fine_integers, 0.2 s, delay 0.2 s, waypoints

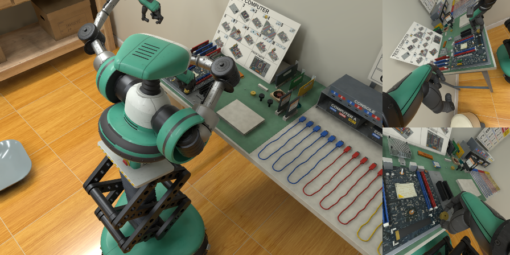R 364 125 890, 0 1 -100, 66 -75 0, 11, tips 13 29 124, 16 65 125, 7 45 63, -10 42 56, -22 42 51. L 458 498 1022, 0 0 -100, -50 87 0, 22, tips 17 -21 106, 17 -72 108, 6 -44 74, -10 -41 66, -21 -39 59. Base. Camera -407 -819 1964, 43 51 -74, 76 -65 -1
36428,12496,89042,-29379,-11026,-104,1103,1274,2924,12407,1561,6544,12508,651,4512,6282,-970,4197,5631,-2173,4204,5114,45787,49771,102229,8090,-30330,-16,2203,1653,-2087,10648,1703,-7208,10787,628,-4371,7392,-958,-4057,6644,-2101,-3948,5943,0,0,0

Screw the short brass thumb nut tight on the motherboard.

36160,12431,90102,-22396,-21958,-54,1872,1388,2295,12397,1563,6956,12504,651,4412,6833,-969,4139,5980,-2123,4054,5363,45796,49703,102243,8119,-30308,10,2207,1679,-2059,10667,1702,-7204,10791,630,-4305,7382,-963,-4099,6575,-2168,-3947,5960,22,-7,9
